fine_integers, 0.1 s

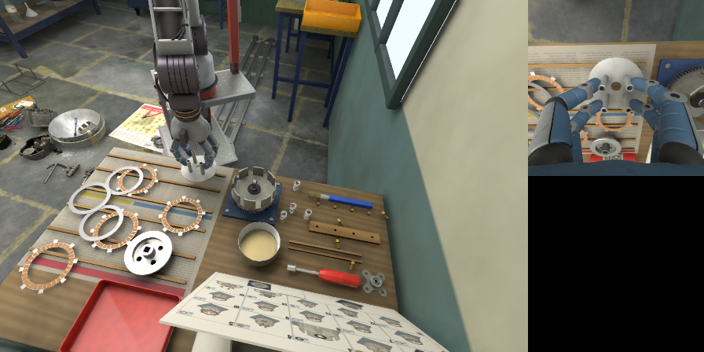R 709 -110 97, 1 0 -100, 58 82 0, 40, tips 19 -28 146, 18 28 146, -18 28 146, -18 -28 146. Camera 1223 -175 626, -56 31 -77, 43 90 5
70908,-10976,9679,9493,29873,-18,4009,1872,-2766,14567,1842,2843,14573,-1842,2817,14581,-1842,-2806,14586

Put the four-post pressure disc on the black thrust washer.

73575,-8576,12524,9485,29878,-5,2560,1874,622,13057,1842,-1780,12112,-1842,-1817,12130,-1842,1795,12185
